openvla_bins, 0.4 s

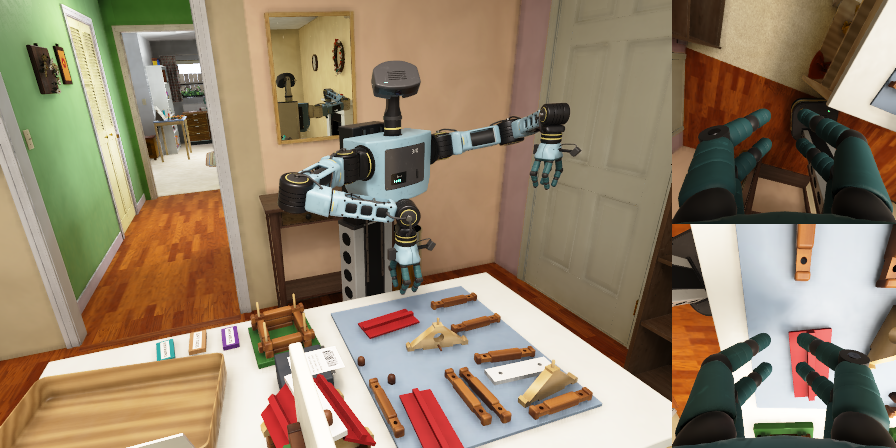R 200 177 1137, 5 93 36, 31 33 -89, 26, tips 18 -21 131, 19 21 131, -19 21 131, -19 -22 131. L 692 -136 1300, 6 93 36, -80 25 -54, 27, tips 19 22 131, 19 -22 131, -19 -22 131, -19 22 131. Base. Camera 674, -5 -93 -36

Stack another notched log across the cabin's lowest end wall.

202 132 144 128 130 129 59 128 128 128 128 128 128 128 128 128 128 128 128 128 128 128 128 128 128 61 128 128 128 128 128 128 128 128 128 128 128 128 128 128 128
